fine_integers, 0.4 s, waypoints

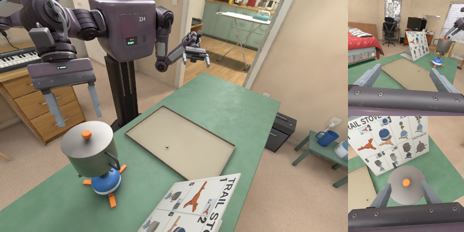R 572 -432 313, 58 -13 -81, -21 -98 0, 66. L 431 154 247, 75 -65 -14, -65 -76 6, 110. Base. Camera 897 -468 575, -50 54 -67, 67 73 9
57189,-43224,31270,29075,-3046,9462,6648,43082,15428,24702,19443,-6641,16531,11000,0,0,0

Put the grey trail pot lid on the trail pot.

53096,-42414,33789,29080,-3075,9440,6648,43008,15416,24729,19430,-6636,16545,11000,2,7,1
